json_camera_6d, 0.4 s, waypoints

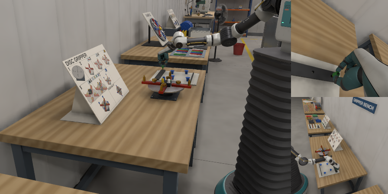R 122 -225 1814, -1 93 36, -85 -20 49, 2, tips 15 34 124, 16 58 125, 6 44 71, -10 40 63, -21 40 57. Base. Camera 1327, 1 -93 -36
{"arm": {"position": [0.122, -0.225, 1.814], "rotation": [-0.531, 0.303, -0.791, -0.847, -0.202, 0.491], "gripper": 0.002, "thumb": [0.015, 0.034, 0.124], "index": [0.016, 0.058, 0.125], "middle": [0.006, 0.044, 0.071], "ring": [-0.010, 0.040, 0.063], "little": [-0.021, 0.040, 0.057]}, "base": [0.000, 0.000, 0.000]}

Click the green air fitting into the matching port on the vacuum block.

{"arm": {"position": [0.122, -0.229, 1.812], "rotation": [-0.530, 0.303, -0.793, -0.848, -0.203, 0.489], "gripper": 0.000, "thumb": [0.016, 0.044, 0.121], "index": [0.017, 0.047, 0.121], "middle": [0.006, 0.044, 0.066], "ring": [-0.010, 0.041, 0.059], "little": [-0.021, 0.040, 0.054]}, "base": [0.000, 0.000, -0.001]}
